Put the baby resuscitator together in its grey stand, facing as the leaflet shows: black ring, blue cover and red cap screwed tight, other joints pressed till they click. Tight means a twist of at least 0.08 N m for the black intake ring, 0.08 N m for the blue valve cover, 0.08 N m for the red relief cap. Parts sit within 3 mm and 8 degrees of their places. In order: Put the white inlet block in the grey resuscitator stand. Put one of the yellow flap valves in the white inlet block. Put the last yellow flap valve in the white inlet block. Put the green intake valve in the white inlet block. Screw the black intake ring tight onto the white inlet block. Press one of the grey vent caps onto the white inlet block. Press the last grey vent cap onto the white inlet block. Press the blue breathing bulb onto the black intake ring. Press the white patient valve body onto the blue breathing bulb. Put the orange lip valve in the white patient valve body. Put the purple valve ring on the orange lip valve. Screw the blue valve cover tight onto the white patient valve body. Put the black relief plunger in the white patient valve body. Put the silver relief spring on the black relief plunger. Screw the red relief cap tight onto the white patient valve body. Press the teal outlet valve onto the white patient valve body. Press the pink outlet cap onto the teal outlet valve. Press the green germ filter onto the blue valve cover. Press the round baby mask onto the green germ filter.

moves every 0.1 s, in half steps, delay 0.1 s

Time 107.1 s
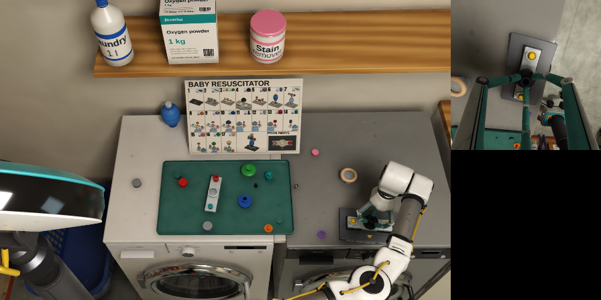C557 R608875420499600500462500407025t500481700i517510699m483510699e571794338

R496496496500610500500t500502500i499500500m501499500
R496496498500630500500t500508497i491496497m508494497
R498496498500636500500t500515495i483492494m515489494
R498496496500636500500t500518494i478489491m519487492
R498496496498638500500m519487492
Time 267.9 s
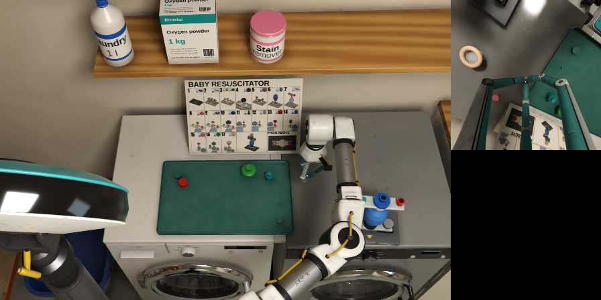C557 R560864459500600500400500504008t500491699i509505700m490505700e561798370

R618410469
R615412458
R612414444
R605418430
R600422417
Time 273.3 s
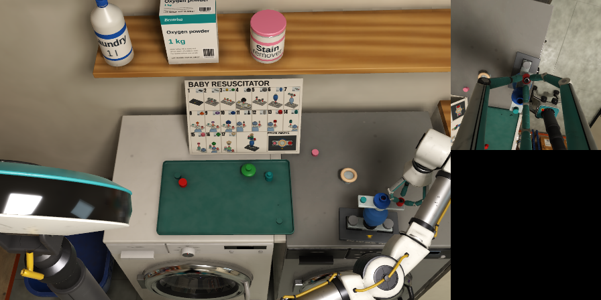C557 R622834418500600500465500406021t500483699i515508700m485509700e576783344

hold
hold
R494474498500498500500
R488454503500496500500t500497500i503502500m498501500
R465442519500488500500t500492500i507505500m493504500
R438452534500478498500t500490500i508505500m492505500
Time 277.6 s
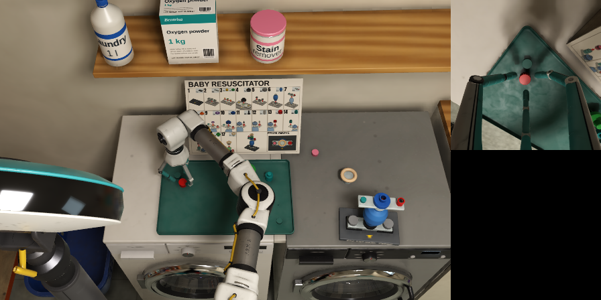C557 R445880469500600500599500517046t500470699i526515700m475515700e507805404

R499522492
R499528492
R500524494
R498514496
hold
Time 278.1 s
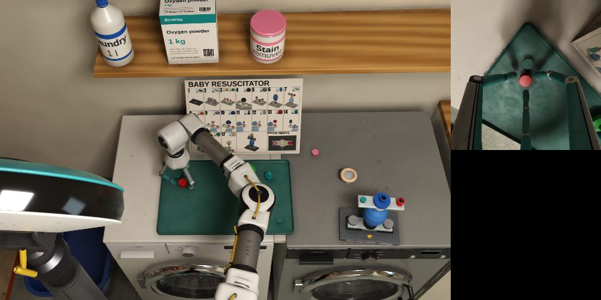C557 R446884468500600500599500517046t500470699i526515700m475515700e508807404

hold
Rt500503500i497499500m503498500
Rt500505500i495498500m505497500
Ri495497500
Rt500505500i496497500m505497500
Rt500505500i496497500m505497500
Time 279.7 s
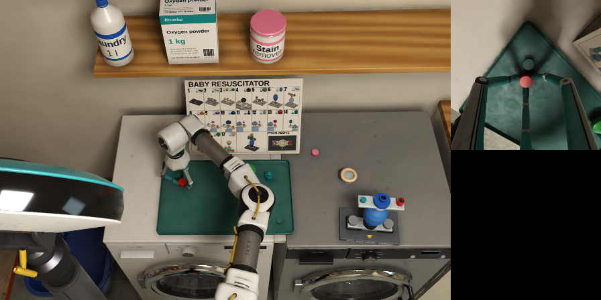C557 R445885468500600500599500517023t500481699i516509699m485509699e507808404

hold
hold
R500498498
hold
hold
R498498498
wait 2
R498476498
R500448498
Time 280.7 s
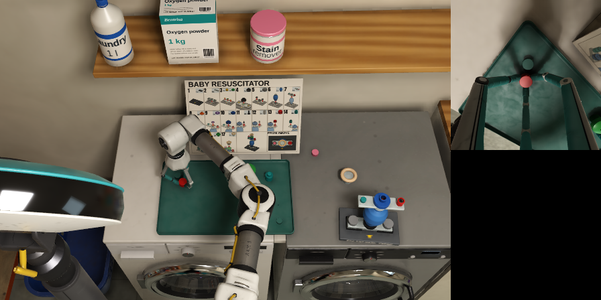C557 R446885468500600500599500517023t500481699i516509699m485509699e507808404

R512408495
R529384488500502500500
R561376480500506500500
R590390471498510500500
R620416463498514500500i482488493m519490493
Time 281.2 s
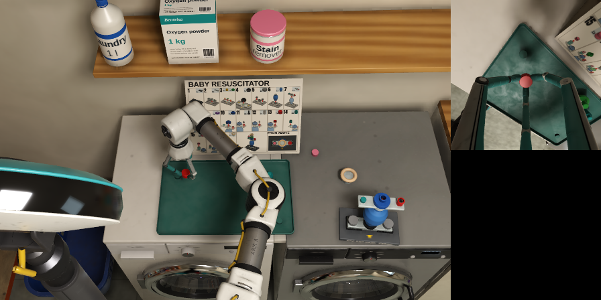C557 R453864466500600501599500515023t500481699i516509699m485509699e514799403

R636440460498516500500
R645456457498516500500
R645460458498516500500
R645462456498516498500
R645462456500516498500
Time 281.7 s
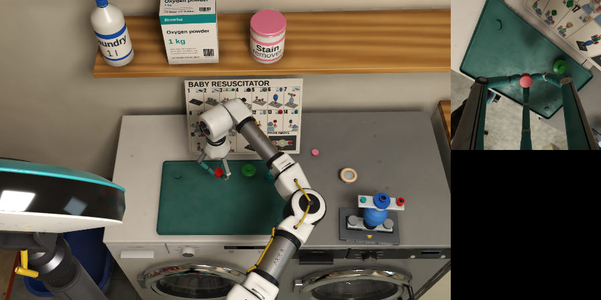C557 R484852457499600500600501503023t500481699i517509699m486509699e539793391

R645464456500516498500
R645464456498516500500
R645462458498516500500
R645462458498516500500i481490493
R645462458500516498500
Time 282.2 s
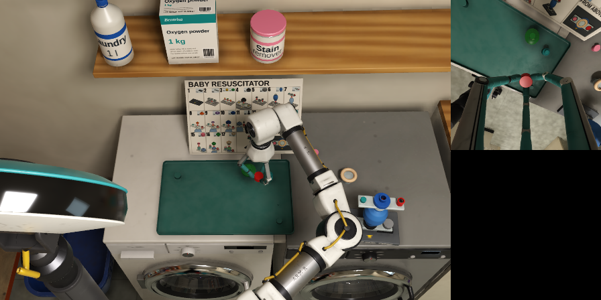C557 R517844448499600500600501491023t500481699i517509699m486509699e559791374

R645462456500516498500
R645462456500516498500
R645462456500516498500
R645462458500518498500
R645462458500518498500
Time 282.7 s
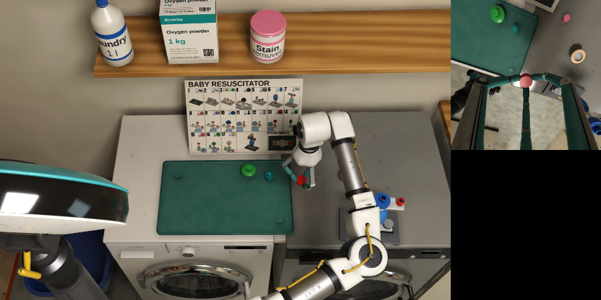C557 R550836438499600500598501478023t500481699i516509699m486509699e570788356

R645462458500516500500
R645464456498516500500
R645462456500516498500
R645462456500516498500
R645462458500516498500
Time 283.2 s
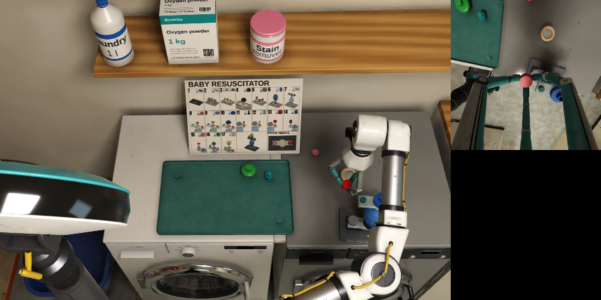C557 R584828429499600500594501466023t500482699i516509699m485509699e575785345

R643462456500516498500
R634466460500516498500
R620474463500514496500
R594500469500510496500
R569526477500508496500
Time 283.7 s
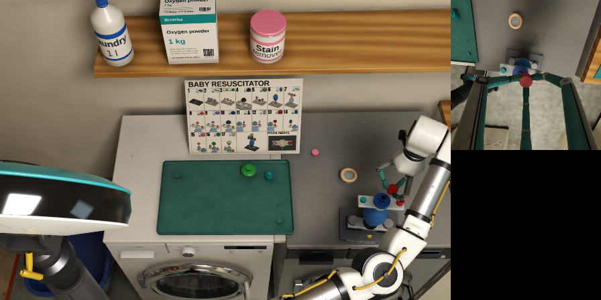C557 R615822420498600500589502455023t500482699i516509699m485509699e575780345

R539540487
R516538493
R502522498
hold
hold
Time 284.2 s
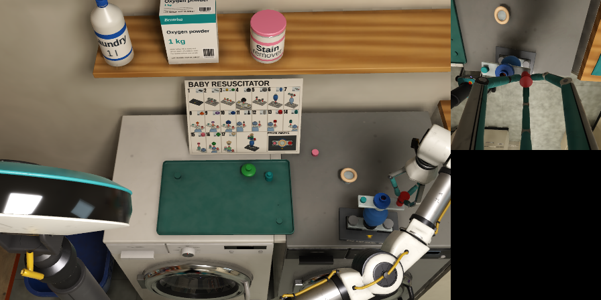C557 R622829418499600500588500452023t500482699i516509699m485509699e575781345

hold
hold
hold
R494496496
hold
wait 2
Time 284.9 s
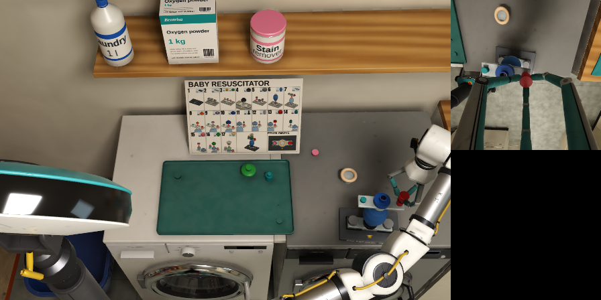C557 R622829418500600500588500452023t500482699i516509699m485509699e575781345

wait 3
Rt500513496i481488492m519489492
hold
R494498496
R494502494
R494510494
R494512494
R496512494500498500500
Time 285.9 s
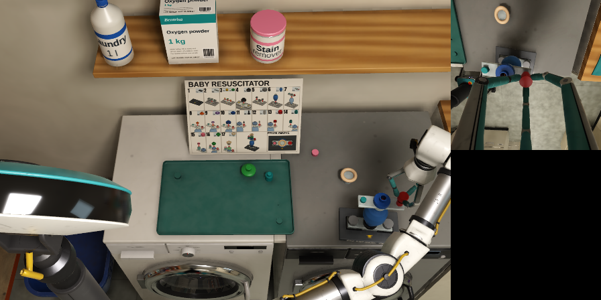C557 R622830418500600500588500452023t500481699i517509699m486509699e575782344

R496506496500480500500
R496502496502460500500
R496500498502444500500
R496498500500440500500
R496498498500438500500
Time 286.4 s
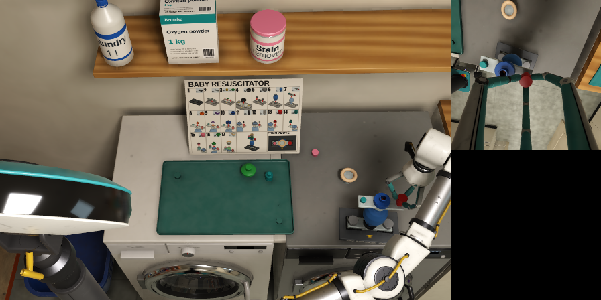C557 R622832418500600500596500470023t500481699i517509699m486509699e576783343

R494498498500438500500
R496498494500438500500
R497498492500438500500
R498500496500438500500
R500500498500438500500
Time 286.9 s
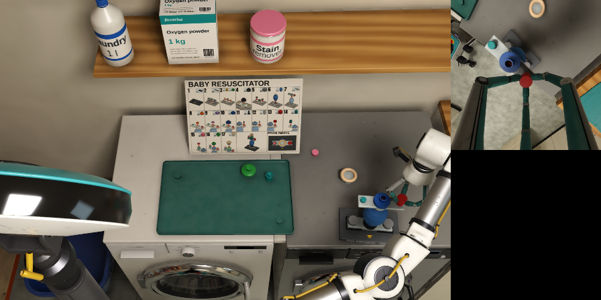C557 R622833417500600500598500518023t500481699i517509699m486509699e576783343

R498500498500438500500
R496500498500440500500
R496500498500456500500m519491492
R496500498
hold
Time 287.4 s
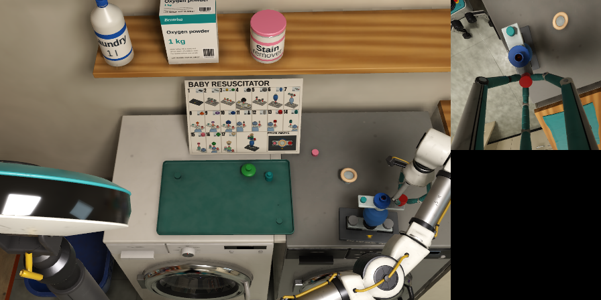C557 R622833418500600500580500559023t500481699i516509699m485508699e576783343

hold
R496500498500536500500
R496498500500570500500
R494498500500596500500
R494498498500602500500
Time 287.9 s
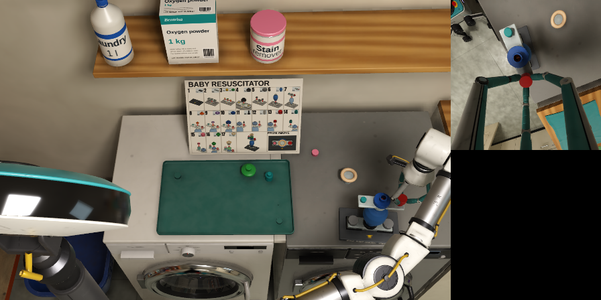C557 R622833418500600500588500547023t500481699i517509699m486509699e576783344

R494498494500602500500
R495498490500596500500
R497500492500568500500
R497498492500528500500i479491492m516489494
R500498496500476500500
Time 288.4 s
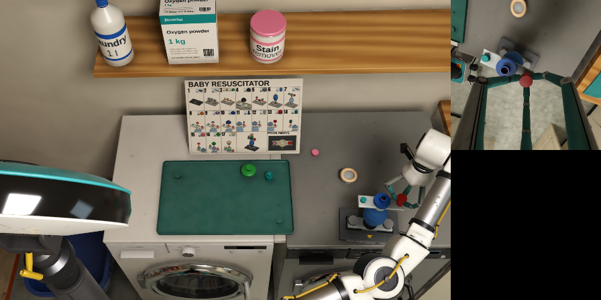C557 R621833418499600500597500477023t500481699i518508699m487510698e576784343

R502498496500434500500
R502498498500408500500
R500498500500400500500
R496500500500398500500
R494500498500404500500
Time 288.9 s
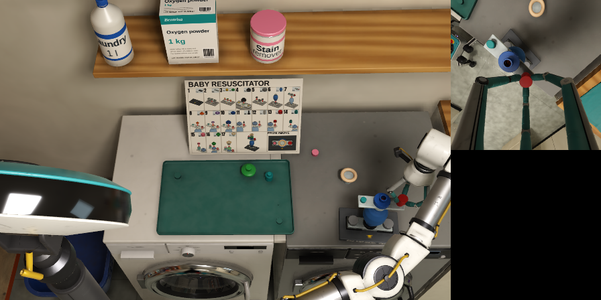C557 R622833418499600500598501521023t500481699i516510699m485509699e576783344

R494500496502434500500
R494498496502466500500i481488493m519490493e498494502
hold
hold
hold
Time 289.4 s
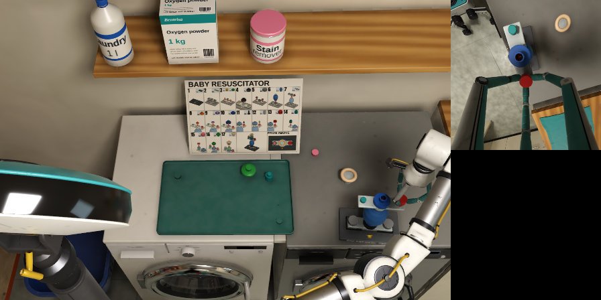C557 R622834418499600500578501562023t500481699i516509699m485509699e576783343

R496498496
R496500496500508500500
R496500496500550500500
R496500496500596500500
R496498496500630500500
R496498496500642500500
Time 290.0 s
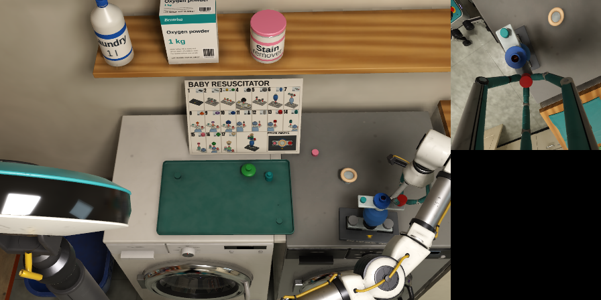C557 R622834418499600500592500540023t500482699i517509699m486509699e576783343

R494498498500644500500
R494498498498644500500
R494498498500644500500
R496498498500644500500
R496498496500644500500
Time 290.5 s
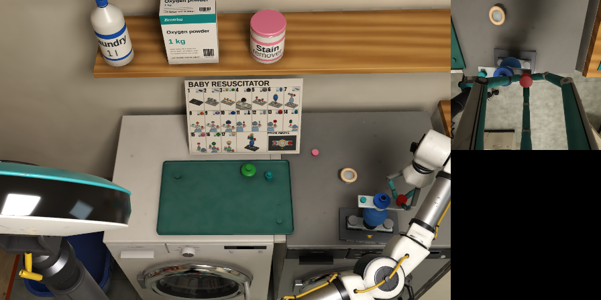C557 R621834418500600500577500436023t500482699i517509699m486509699e576784343

R496498496500644500500
R496498498500644500500t501513496i480490492m517489493
R496498498500644500500
R496498498500644500500
R496498498500644500500
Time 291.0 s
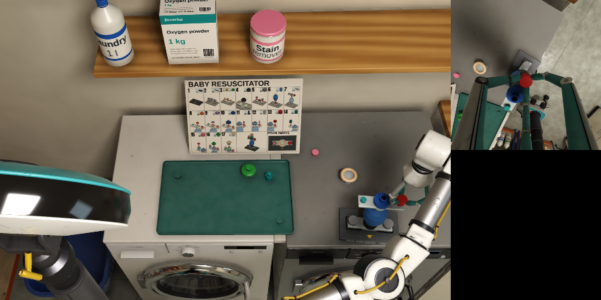C557 R621834418500600500477500403023t500481699i517509699m486509699e576784343

R496498496498644500500
R498496496498644500500
R498496498500644500500
R498496498500644500500
R498496496500644500500
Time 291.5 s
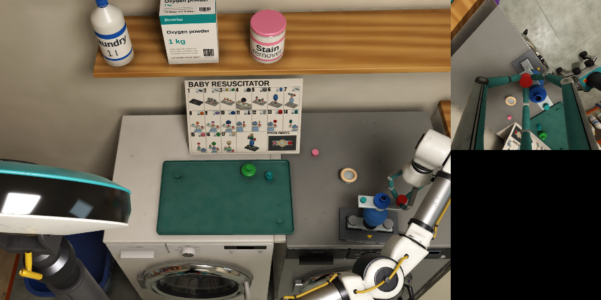C557 R622834418500600500403500477023t500481699i516509699m486509699e576785343

R496496496500644500500
R496496496500644500500
R498496496500644500500
R498496496500644500500
R496496496500644500500
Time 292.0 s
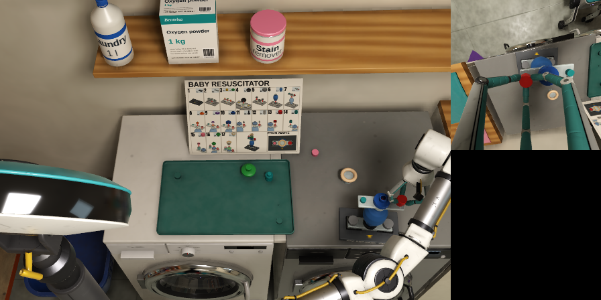C557 R622834418500600500436500577023t500481699i516509699m485509699e576786344

R496496496500644500500
R496496494500636500500
R496496496500596500500
R496496496
R496496496500516500500
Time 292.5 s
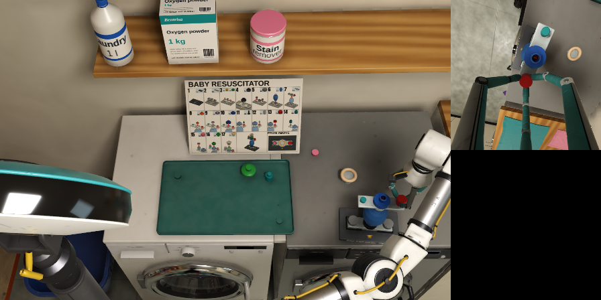C557 R622834418500600500533500594023t500481699i516509699m486509699e576786344

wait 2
Rt501510497i485492495m513492495
Rt500503499i495497499m505497499
Rt500499500i501500500m499500500
Rt500499500i501501500m499500500
Rt500498500i501501500m499501500
Rt500498500i502501500m498501500
Rt500495500i505502500m494503500
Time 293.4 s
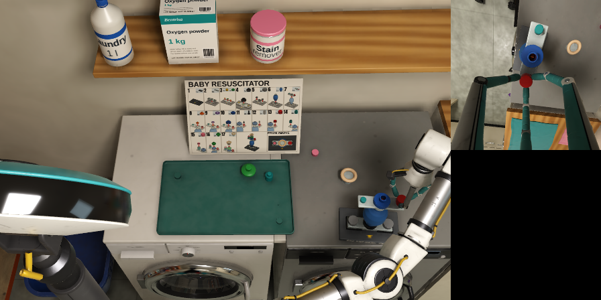C557 R622834418500600500539500592028t500479699i518511699m483510699e576786344

Rt500495500i504502500m494503500
Rt500496501i503502500
Rm498501500
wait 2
R496496498500492500500
R496496498500450500500
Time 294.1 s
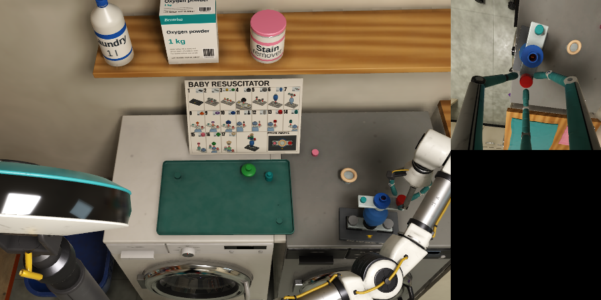C557 R622834418500600500539500592041t500473700i523513699m477514699e576786344

R496496496500402500500
R496498496500370500500
R496498496502358500500
R496498496502356500500
R496496496500356500500
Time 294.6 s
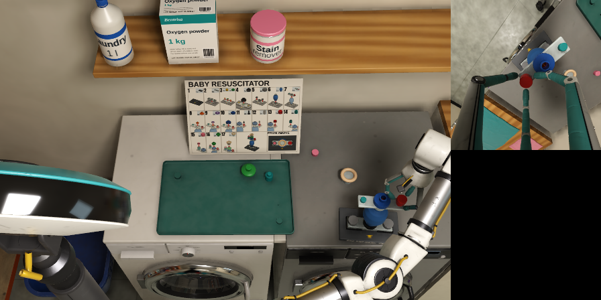C557 R622834418500600500471500596041t500473700i523513699m477514699e576786344

R496496496500356500500
R496496498500356500500
R496496498502356500500
R496496498502356500500
R496496496502354498500
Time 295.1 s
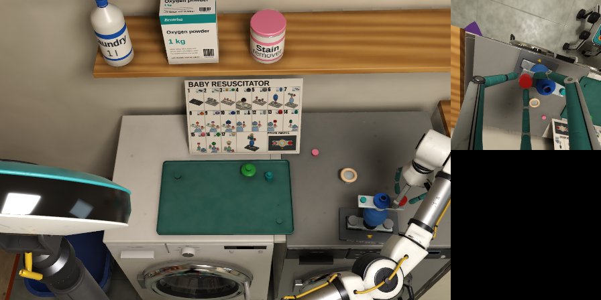C557 R622834418500600500401500516041t500473700i523513699m477514699e576786344

R496496496500354498500
R498496496500356498500
R496496498500356500500
R496498498500356500500
R496496498500354500500
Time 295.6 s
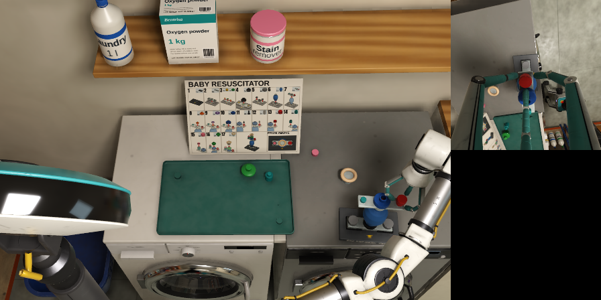C557 R622834418500600500442500418041t500473700i523513699m477514699e576785343

R496496496502356500500
R496496496502356500500
R496496496502356500500
R496496498500354500500
R496496498500356500500
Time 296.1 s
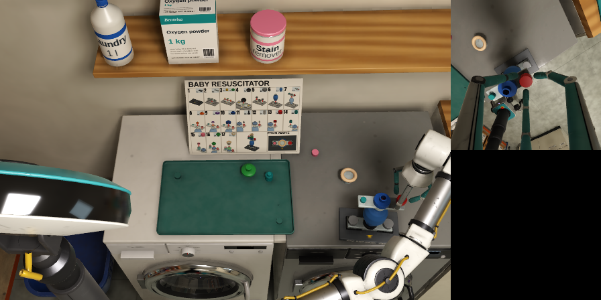C557 R622834418500600500548500412041t500473700i523513699m477514699e576785343

R496496498500356500500
R496496496500356500500
R496496496500354500500
R496498496500354500500
R496498496500364500500t500503500i498499500m502498500
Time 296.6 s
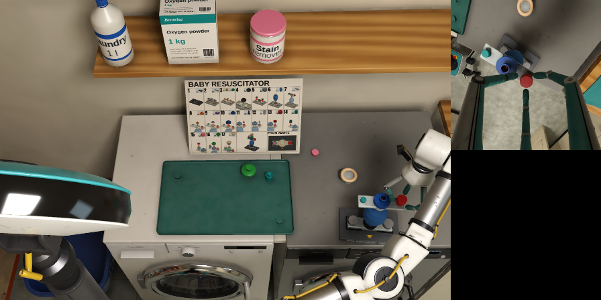C557 R621834418500600500600500505041t500473700i523513699m477514699e576784344

R498496496500406500500t500506500i496498500m504497500
R496496498502452500500
R496496498t500506500i496498500m504498500
Rt500505500i496498500m504498500
Rt500506500i496498500m504498500
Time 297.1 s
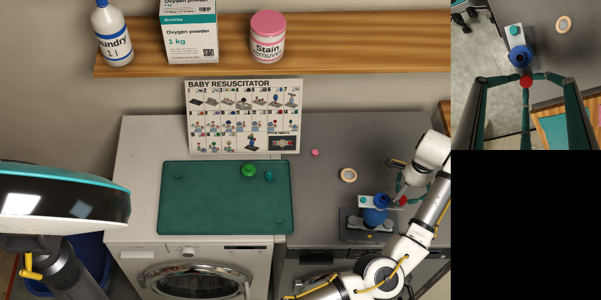C557 R621834418500600500577500564030t500480700i519511699m481511699e576784343

Rt500501500i496498500m501500500
Rt500505498i496497498m505497498
R496496496500508500500t500510496i489493496m513492495
R496496496500550500500t500516494i482489493m520488492
R496496496500596500500i481489493
R498496498500630500500i481490493
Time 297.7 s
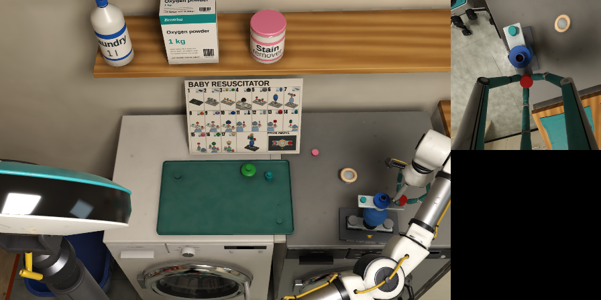C557 R621834418500600500582500557024t500483699i517509699m484510699e576784343

R498496498500642500500
R496496496500644500500
R496494496500644500500
R498494496500646500500
R498496496500646500500
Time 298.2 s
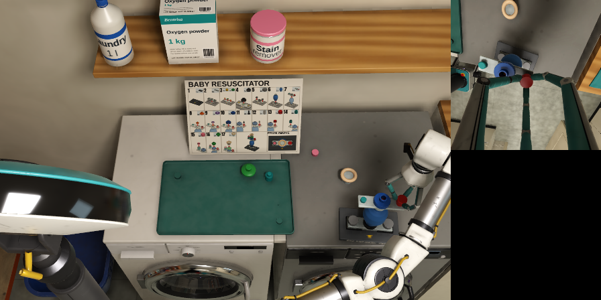C557 R621834418500600500590500457023t500483699i517509699m484510699e576785343

R496494496500646500500
R496494494500644500500
R496496496500644500500i480491493m517488493
R496496496500644500500
R496494496500646500500
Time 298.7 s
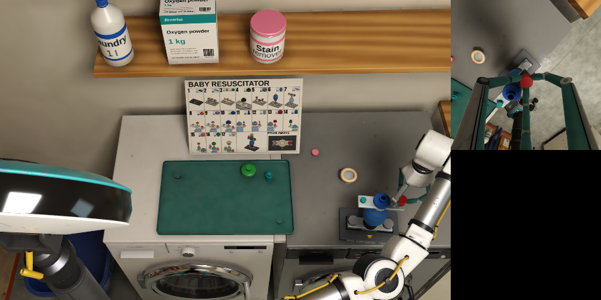C557 R622834418500600500501500400023t500483699i517509699m484510699e576786343

R496494496500646500500
R494496496500644500500
R494496496500644500500
R494496496500644500500
R494494496500644500500
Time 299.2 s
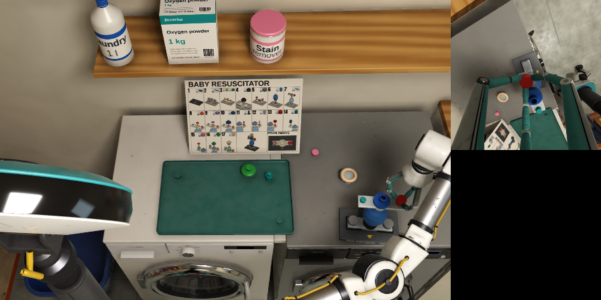C557 R622834418500600500410501455023t500483699i516510699m483509699e576786343

R494494496500644500500
R494496496500646500500
R494496496500646502500e497492512
R496494498500646500500
R496494498500644500500
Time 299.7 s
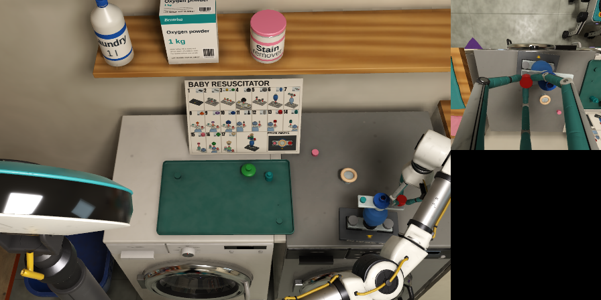C557 R622834418500600500421500561023t500483699i516510699m483509699e576787344

R496494498500644500500
R496494496500644500500
R496494496500638500500
R496494496500596500500i482490493m519490493
hold
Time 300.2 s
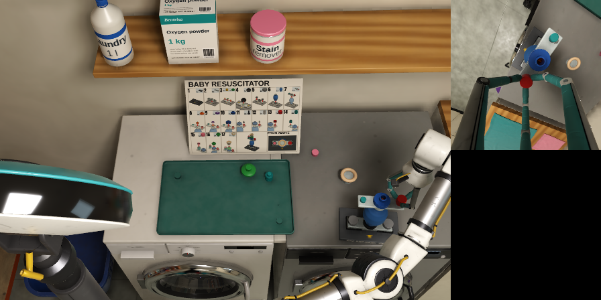C557 R621834418500600499519501598023t500483699i516510699m483509699e576787344

R496494496502514500500
hold
hold
Rt500511497i486493495m514491495
Rt500504499i495497499m505497499
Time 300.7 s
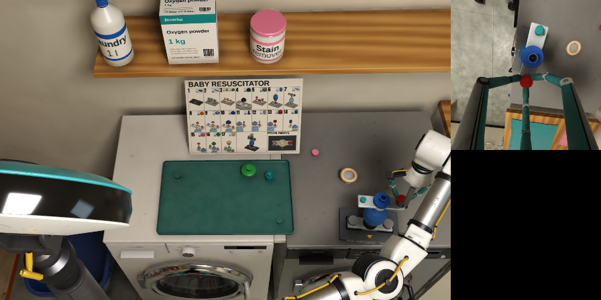C557 R621834418500600500539500592023t500483699i516509699m484510699e576787344

Rt500499500i501500500m499500500
Rt500499500i501501500m499501500
Rt500499500i501501500m499501500
Rt500498500i502501500m499501500
Rt500494500i504503500m496503500
Rt500493500i505503500m495503500
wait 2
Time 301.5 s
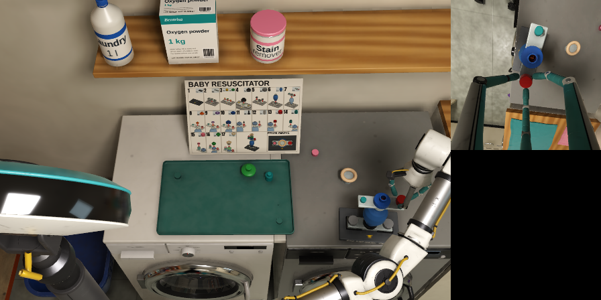C557 R621834418500600500539500592037t500475699i522513700m478513700e576787344

Rt500499500
hold
R498498496500492498500
R496498496500450498500
R496498496500404500500
R496496498500370500500
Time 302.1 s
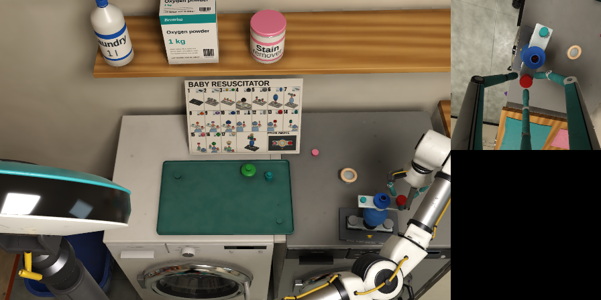C557 R621834418500600500523500597042t500473700i523514700m476514700e576787344

R496496498500360500500
R496496498500356500500
R496496496500356500500
R498496496500356500500
R498496496502356500500
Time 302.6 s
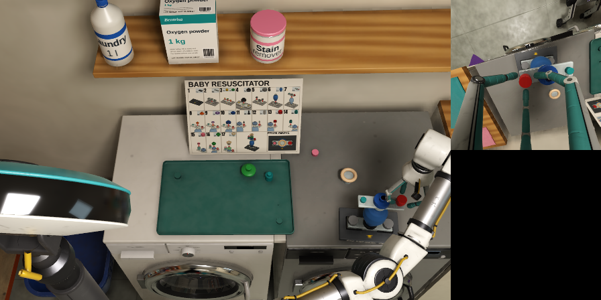C557 R621834418500600500425500566042t500473700i523513700m476514700e576786344

R496496496502356500500
R496498496502356500500
R496498498500354498500
R496496498500354498500
R496496498500354500500
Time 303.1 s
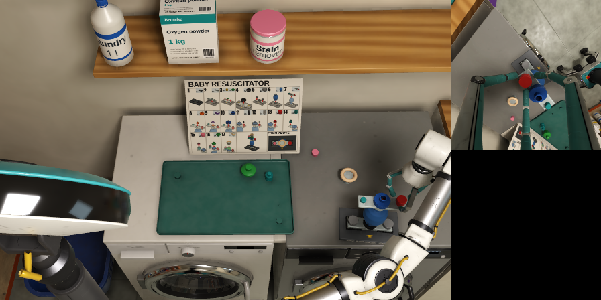C557 R622834418500600500408500461042t500473700i523513700m476514700e576786343

R496496496502356500500
R496498496502356500500
R498496496502356500500
R498496498500356500500
R496496498500356500500
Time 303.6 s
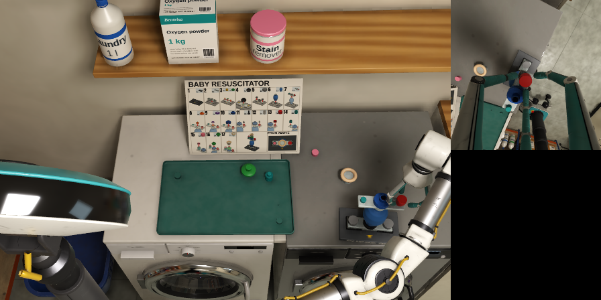C557 R622834418500600500494500400042t500473700i523513700m476514700e576785343

R496498498500356500500
R496496496502356500500
R496496496502356500500
R496496496502354500500
R496496496500354500500
